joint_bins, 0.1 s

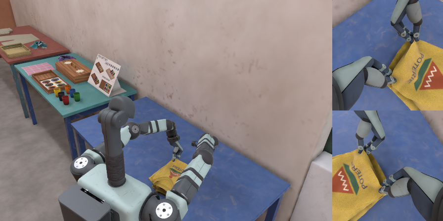R joints 106 2 40 45 39 -60 -37, 579 -66 102, -64 14 -76, 74 38 -55, 0, tips 13 29 106, 18 41 105, 3 41 105, -11 38 102. L joints 104 0 39 41 40 -62 -37, 580 57 96, -65 -13 -75, -73 37 57, 0, tips 13 -29 105, 18 -43 106, 3 -42 106, -11 -39 103. Torso joints 692. Base. Camera -469 -562 1151, 72 47 -51, 56 -83 2

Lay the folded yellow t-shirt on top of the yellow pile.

127 127 127 125 127 126 128 0 128 128 128 128 128 128 128 128 128 128 128 128 127 127 126 125 127 126 128 0 128 128 128 128 128 128 128 128 128 128 128 128 128 128 128 128
